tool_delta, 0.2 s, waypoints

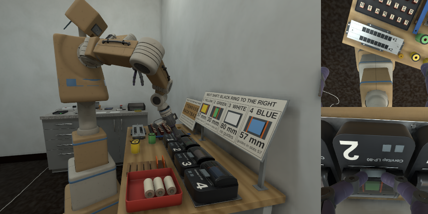R 91 283 696, 42 90 8, -19 0 98, 18, tips 0 -18 146, 0 17 147. L -163 4 1052, 0 100 0, 55 0 -84, 126, tips 0 75 146, 0 -74 147. Base. Camera 367, 0 16 99, 100 1 0

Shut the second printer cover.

R507533486500492500500t500501500i500500500 L499500500 B500500500
